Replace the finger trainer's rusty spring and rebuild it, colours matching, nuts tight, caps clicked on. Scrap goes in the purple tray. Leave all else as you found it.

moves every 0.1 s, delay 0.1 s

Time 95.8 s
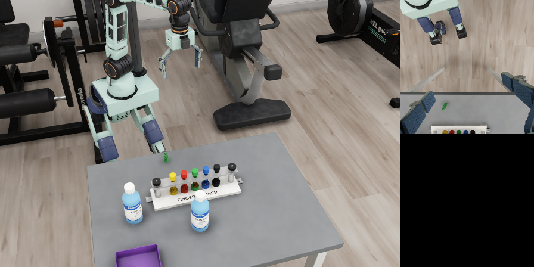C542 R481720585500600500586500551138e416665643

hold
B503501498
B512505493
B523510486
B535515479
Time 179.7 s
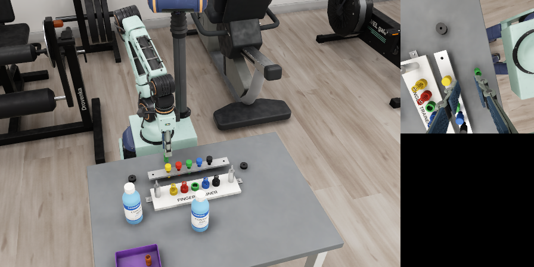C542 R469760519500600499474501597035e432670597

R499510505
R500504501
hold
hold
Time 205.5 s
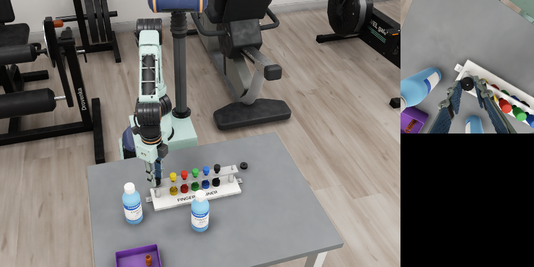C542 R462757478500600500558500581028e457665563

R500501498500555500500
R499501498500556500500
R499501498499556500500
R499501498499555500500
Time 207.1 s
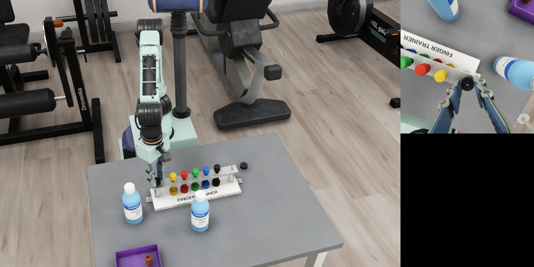C542 R462757477500600500431500428028e457665563

R499501499501535500511
R499501499500506500500
R499500500500479500500
R500499501500460500500
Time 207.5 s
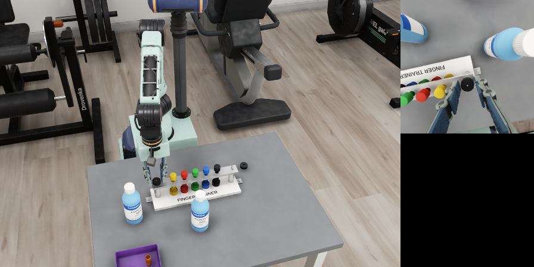C542 R462757477500600500406500467039e459665562

R500500501500449500500
R499500501500445499500
R499500500500444499500
R500500500499444500500
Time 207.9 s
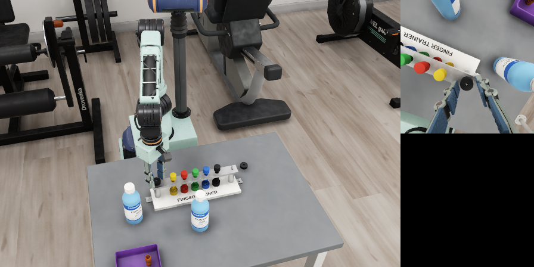C542 R462757477500600500449500414039e458665562

R500500500499444500500
R500500500500445500500
R500500500500444500500
R500500500500444500500
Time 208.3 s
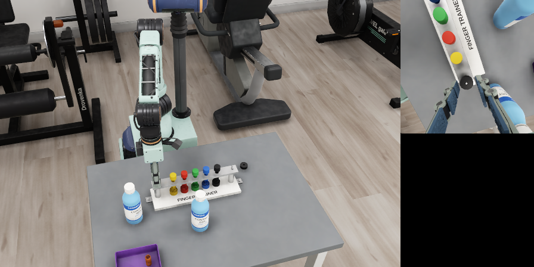C542 R462757477500600500529500404039e457665563

R500500500500444500500
R501500500500444500500
R500500500500444500500
R500500500500445500500
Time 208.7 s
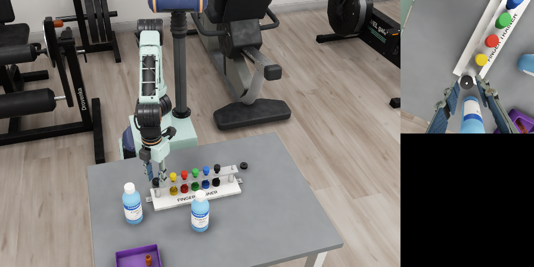C542 R462757477500600500590500457039e457665562

R500501500500444500500
R500500500500445500500
R500500500500445500500
R500500500500444500500
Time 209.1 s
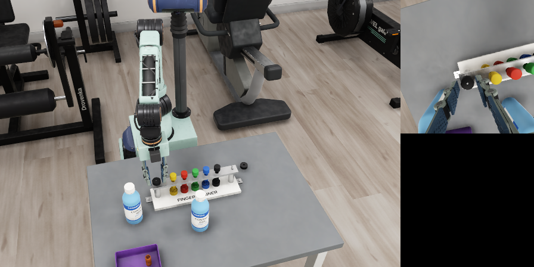C542 R462757477500600500593500537039e457665562

R500500500499444500500
R499500500499445500500
R500500500500445500500
R500500500500444500500
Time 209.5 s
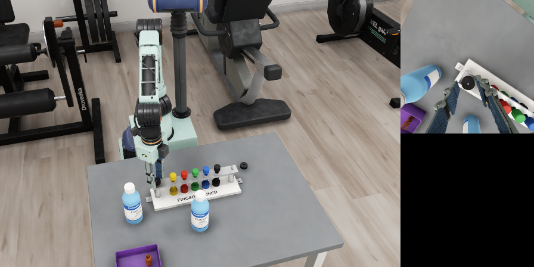C542 R462757477500600500535500594039e457665563

R500500500500444500500
R500500500500444500500
R500500500500444500500
R500500500500444500500
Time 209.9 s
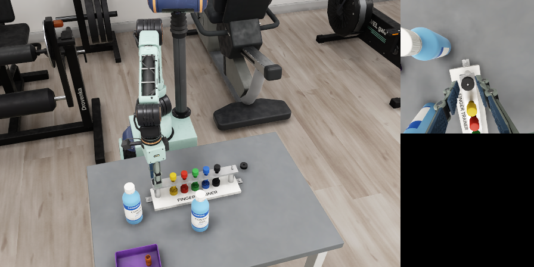C542 R462757477500600500454500589039e457665562

R500500500500446500500
R500500500499456500500
R499500500499468500478
R500500500500481500500
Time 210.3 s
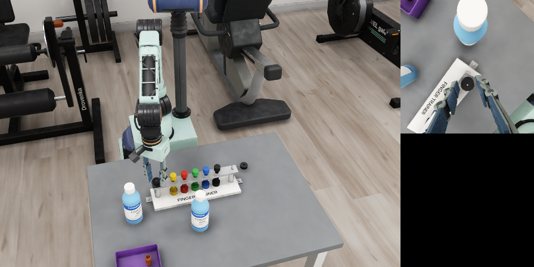C542 R462757477500600500406500533039e456665562

R501500500500490500500
R500500500500496500500
hold
hold
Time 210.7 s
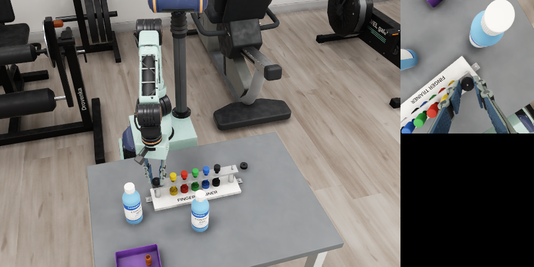C542 R462757477500600500401500514028e456665563

hold
hold
R499500500500514500500
R499500500500530500500
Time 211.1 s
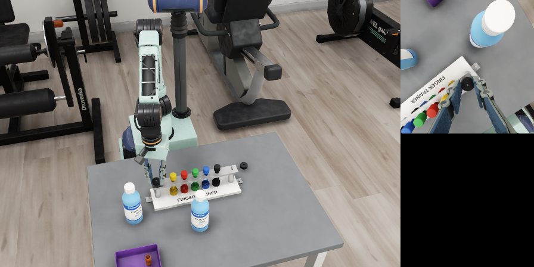C542 R462757477500600500401500516027e456665563

R499500500501543500500
R500500500501551500500
R500500500500554500500
R500500500500555500500
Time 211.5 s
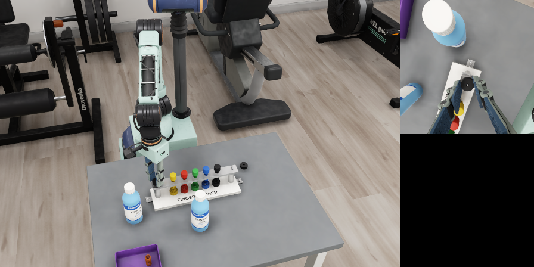C542 R462757477500600500433500574027e457665562

R501500500500555500500
R501500499500556500500
R501500499500556500500
R501500498500556500500
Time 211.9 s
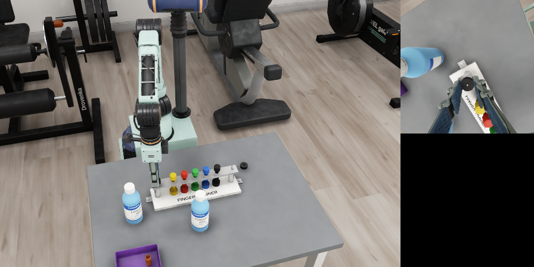C542 R461757478500600500508500600027e456665563

R501500498500556500500
R501500498500556500500
R501500497500556500500
R501500497500555500500
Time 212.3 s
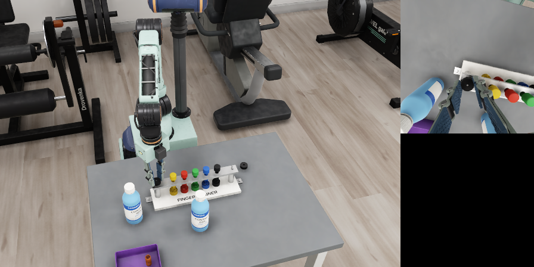C542 R462757478500600500580500561027e456665563

R500500497500555500500
R500500497499556500500
R499500496499556500500
R499500496499556500500
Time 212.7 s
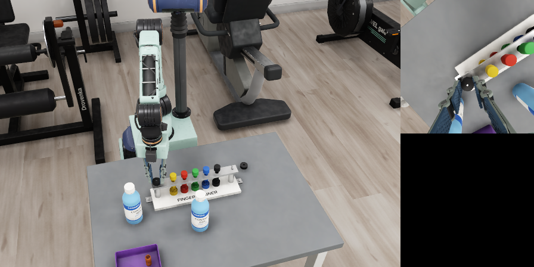C542 R462757478500600501599500483027e457665562

R499500496499556500500
R498500497499556500500
R498500497499556501500
R498500497500556501500
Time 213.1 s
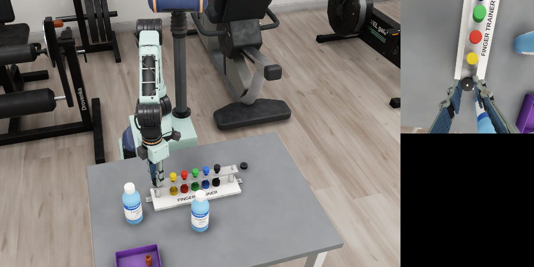C542 R462757478501600501554500416027e457665562

R498500497500556501500
R497500498500556501500
R497500498500556501500
R498500499500556501500
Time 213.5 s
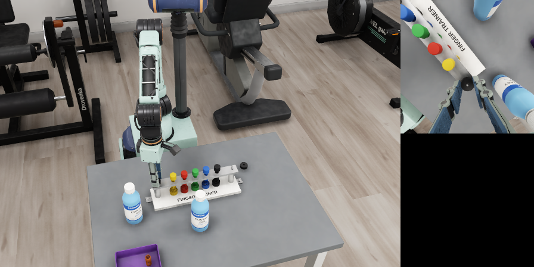C542 R462757478501600500474500403027e457665562

R498500499500556501500
R498500499501554501500
R498500500501547501500
R498500500500534500512
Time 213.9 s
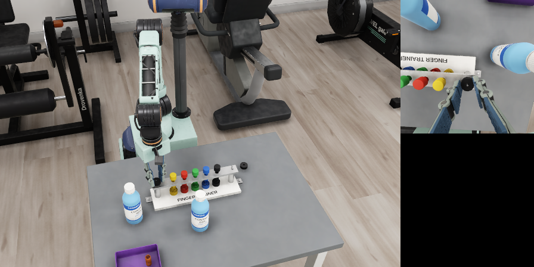C542 R462757477500600500412500452027e457665562

R499500500500507500500
R499500500500479500500
R500500500500459500500
R500500500500449500500
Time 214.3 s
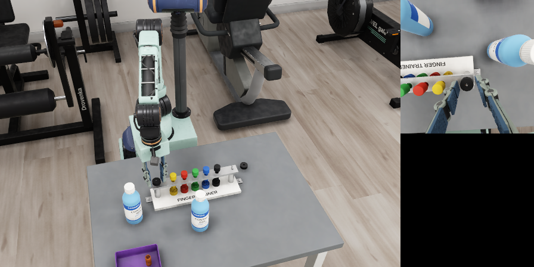C542 R462757477501600500414500450039e456665562

R500500500500445500500
R500500500500444500500
R500500500500444500500
R500500500499444500500
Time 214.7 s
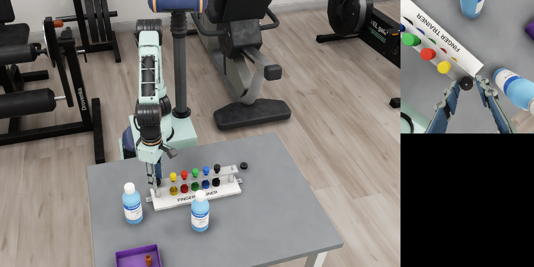C542 R462757477500600500477500403039e456665562

R500500500499444500500
R500500501500444500500
R500500500500444500500
R500500500500445500500
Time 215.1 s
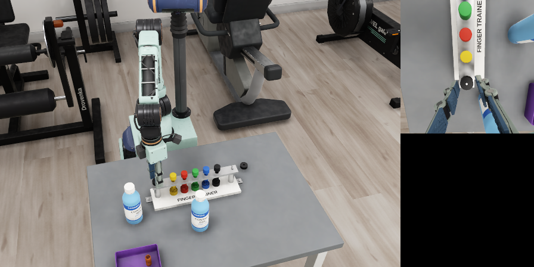C542 R462757477500600500557500418039e456665562

R499500500500445500500
R500500500500445500500
R500500500500444500500
R500500500499444500500
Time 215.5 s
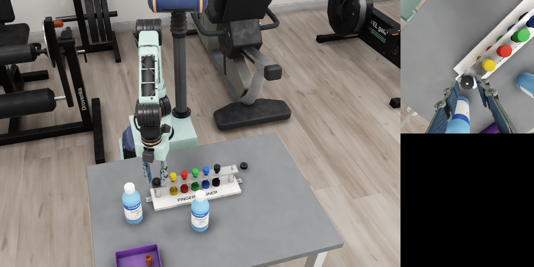C542 R462757477500600500599500486039e456665562

R500500500499444500500
R500500500500445500500
R500500500500444500500
R500500500500444500500
